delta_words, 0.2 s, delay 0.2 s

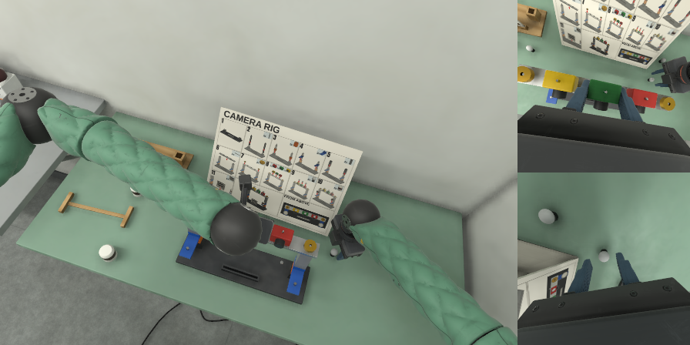R 303 925 356, 0 100 0, 22 0 -98, 44. L 33 710 333, 15 86 48, 96 0 -29, 49. Base. Camera 978, 6 83 55, 100 -8 0

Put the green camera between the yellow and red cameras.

R right 0 L right 2 down 9 away 1 close 11 B500500500
